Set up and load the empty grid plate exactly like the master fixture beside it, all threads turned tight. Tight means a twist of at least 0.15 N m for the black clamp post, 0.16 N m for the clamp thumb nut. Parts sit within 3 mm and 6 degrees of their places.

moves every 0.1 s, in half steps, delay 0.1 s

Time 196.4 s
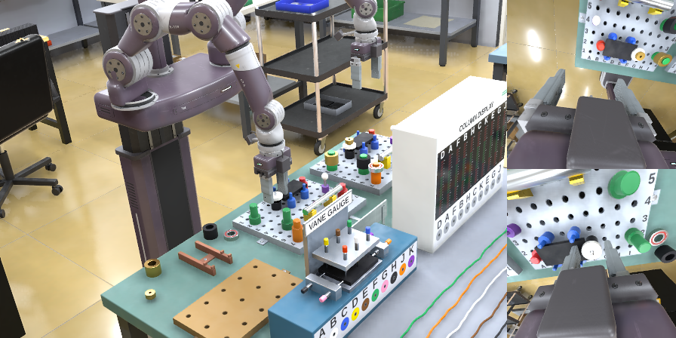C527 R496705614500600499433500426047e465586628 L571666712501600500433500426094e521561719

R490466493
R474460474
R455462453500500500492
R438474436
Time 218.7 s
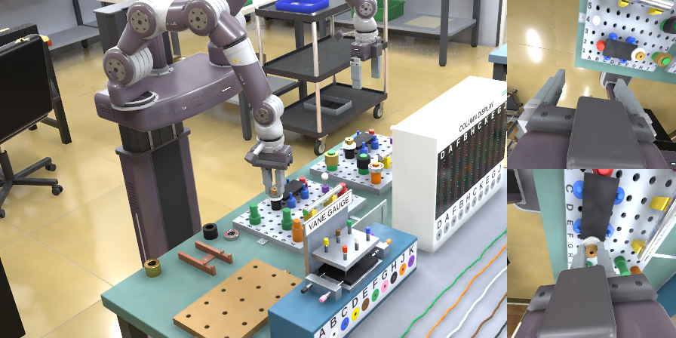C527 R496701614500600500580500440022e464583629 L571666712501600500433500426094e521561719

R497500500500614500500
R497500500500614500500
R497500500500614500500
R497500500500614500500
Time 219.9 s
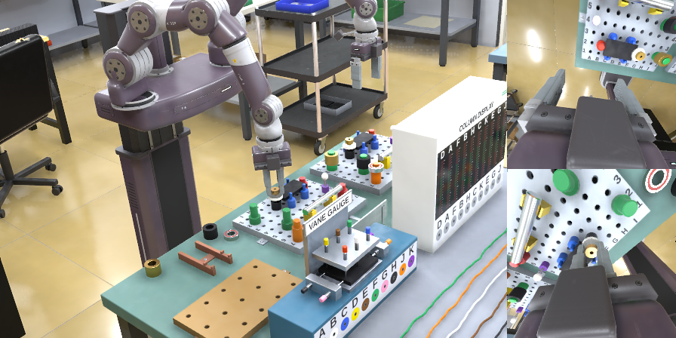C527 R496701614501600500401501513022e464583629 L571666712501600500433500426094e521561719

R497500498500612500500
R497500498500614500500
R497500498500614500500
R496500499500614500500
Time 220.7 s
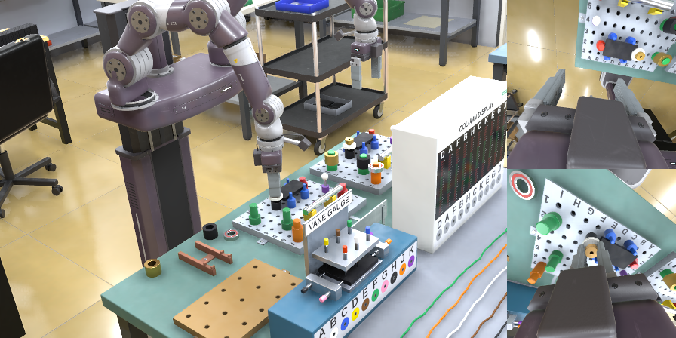C527 R496701614501600499513501599022e464583629 L571666712501600500433500426094e521561719

hold
hold
R496500499500498500510
hold
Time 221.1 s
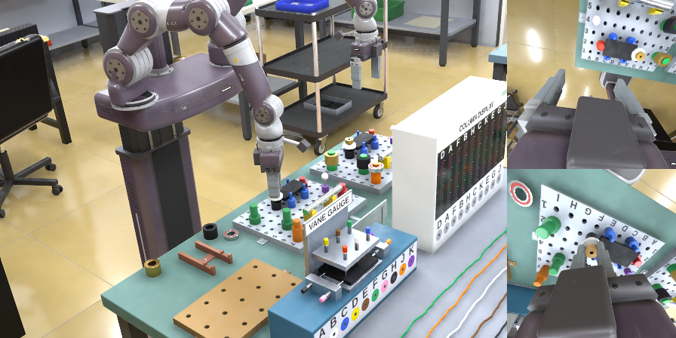C527 R496701614501600499515501599025e464583629 L571666712501600500433500426094e521561719

hold
hold
R497498500500488500500
R497498500500446500500
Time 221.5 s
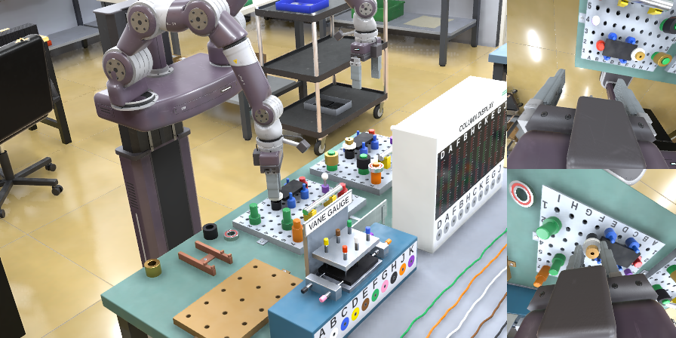C527 R496701614501600499511501599032e464583629 L571666712501600500433500426094e521561719

R498498499500404500500
R498498499500390500500
R497498500500388500500
R497498500500386500500
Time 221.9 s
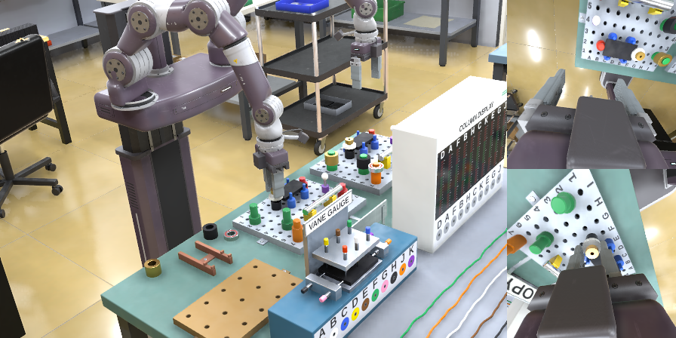C527 R496701614501600499436501577032e464583629 L571666712501600500433500426094e521561719

R497500500500386500500
R498500499499388502500
R498498499499386502500
R497498500502386501500
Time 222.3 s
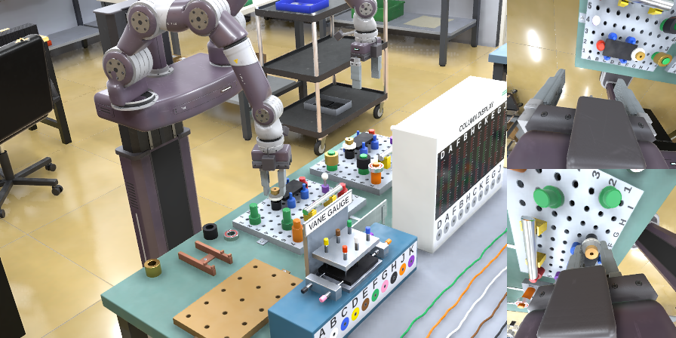C527 R496701614501600498400501500032e464583629 L571666712501600500433500426094e521561719

R497498500502388501500
R497498500500386500500
R497498500500386500500
R497498500500386500500
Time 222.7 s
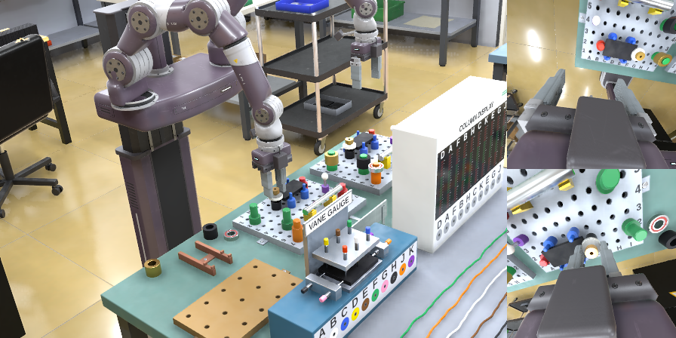C527 R496701614501600499436500423032e464583629 L571666712501600500433500426094e521561719

R497500498500386500500
R497500498499386502500
R497498500499386502500
R497498500500386500500
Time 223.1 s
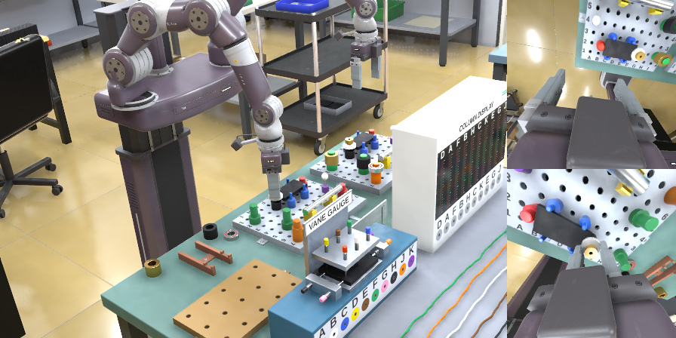C527 R496701614501600499518499402032e464583629 L571666712501600500433500426094e521561719

R497498500500386500500
R497498500500386500500
R497498500500388500500
R497500500500388500500
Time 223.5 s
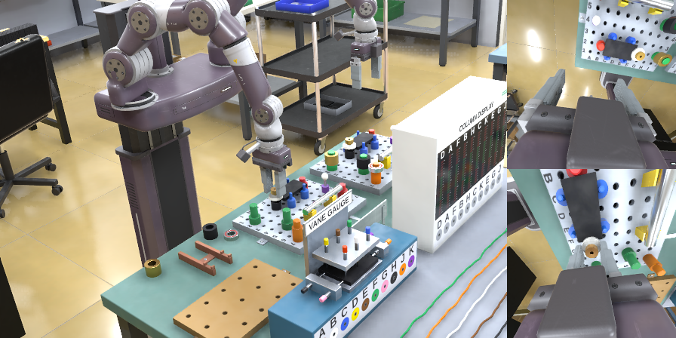C527 R496701614501600499587499451032e464583629 L571666712501600500433500426094e521561719

R497500500499386502500
R497498500499386502500
R497498500500386500500
R498498499500386500500
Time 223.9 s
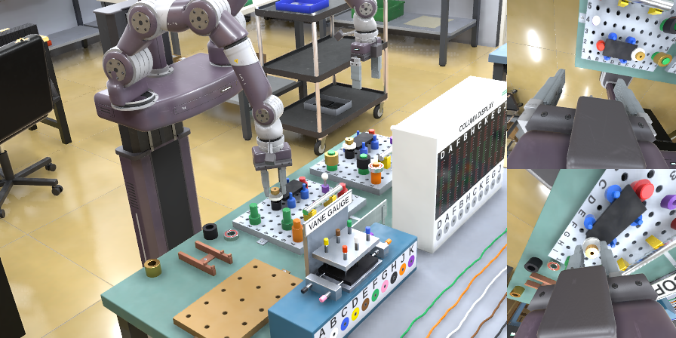C527 R496701614501600499593500536032e464583629 L571666712501600500433500426094e521561719

R497498498500398500487
R497498500500440500500
R496498499500482500500
hold
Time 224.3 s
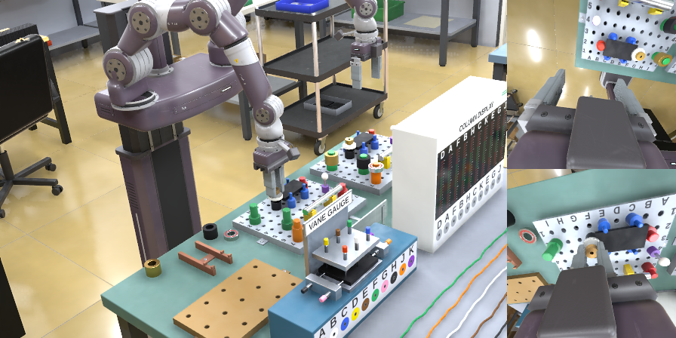C527 R496701614501600499565500576022e464583629 L571666712501600500433500426094e521561719

R496498499500512500497
R496498499500554500500
R496500499501596498500
R496500499501612498500
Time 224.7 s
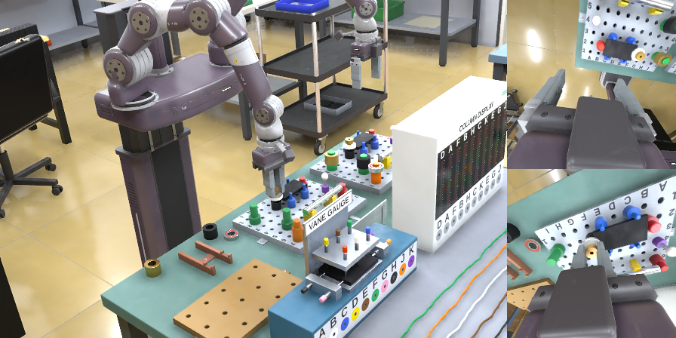C527 R496701614501600499589500545022e464583629 L571666712501600500433500426094e521561719

R496500499500614500500
R496500499500616500500
R496500499501614498500
R497500500498614499500
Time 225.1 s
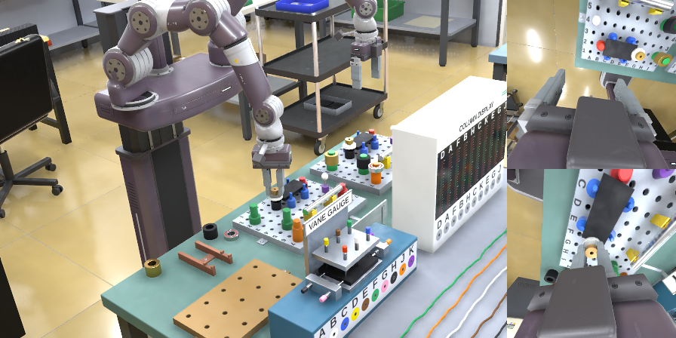C527 R496701614501600499592499460022e464583628 L571666712501600500433500426094e521561719

R497500500498612499500
R497500500501614498500
R498500499501614498500
R498500499500614497500
